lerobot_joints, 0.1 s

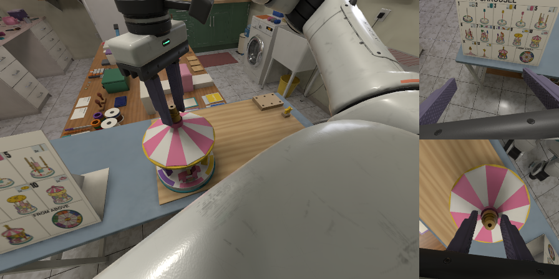R joints 112 36 -85 106 113 -102 -134, 392 -135 270, -1 0 -100, -46 89 0, 44. L joints 124 117 -52 137 117 -109 25, 234 420 351, 64 0 -76, 0 -100 0, 128. Torso joints 396. Base. Head -37 52. Camera 130 -46 498, 49 -38 -78, -61 -80 0
{"right_j1.pos": 111.7, "right_j2.pos": 36.2, "right_j3.pos": -84.6, "right_j4.pos": 106.4, "right_j5.pos": 112.6, "right_j6.pos": -102.3, "right_j7.pos": -133.8, "right_grip.pos": 34, "left_j1.pos": 124.4, "left_j2.pos": 117.0, "left_j3.pos": -52.3, "left_j4.pos": 137.0, "left_j5.pos": 116.8, "left_j6.pos": -109.4, "left_j7.pos": 25.5, "left_grip.pos": 100, "t1.pos": 395.6, "forward.pos": 0.0, "left.pos": 0.0, "turn_left.pos": 0.0, "pan.pos": -37.3, "tilt.pos": 51.6}

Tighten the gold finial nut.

{"right_j1.pos": 111.8, "right_j2.pos": 36.3, "right_j3.pos": -84.7, "right_j4.pos": 106.5, "right_j5.pos": 112.6, "right_j6.pos": -102.3, "right_j7.pos": -133.5, "right_grip.pos": 5, "left_j1.pos": 124.4, "left_j2.pos": 117.0, "left_j3.pos": -52.4, "left_j4.pos": 137.1, "left_j5.pos": 116.8, "left_j6.pos": -109.4, "left_j7.pos": 25.5, "left_grip.pos": 100, "t1.pos": 395.6, "forward.pos": 0.0, "left.pos": 0.0, "turn_left.pos": 0.0, "pan.pos": -37.2, "tilt.pos": 51.6}
